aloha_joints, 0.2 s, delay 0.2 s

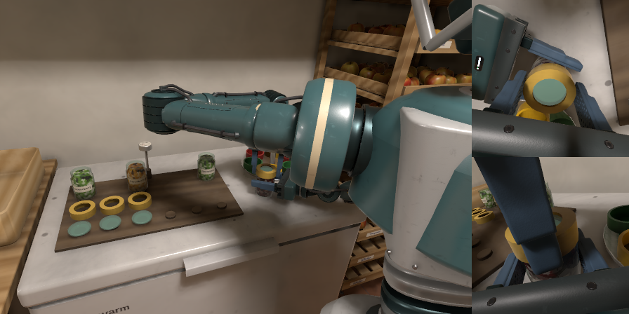R joints 55 -15 -103 65 -95 -11 -24, 339 363 48, 11 99 -10, 99 -11 0, 56. L joints 58 83 -65 127 83 -87 -131, 332 343 84, 1 0 -100, -9 100 0, 61. Torso joints 406. Base. Camera -413 219 506, 85 25 -45, 31 -95 5
[1.020, 1.453, -1.134, 2.225, 1.450, -1.516, -2.291, 0.55, 0.967, -0.268, -1.799, 1.128, -1.654, -0.188, -0.418, 0.51, 0.406, 0.000, 0.000, 0.000]

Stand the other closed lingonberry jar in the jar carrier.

[1.020, 1.451, -1.135, 2.223, 1.450, -1.515, -2.327, 0.45, 0.964, -0.268, -1.795, 1.128, -1.656, -0.184, -0.420, 0.44, 0.405, 0.000, 0.000, 0.000]
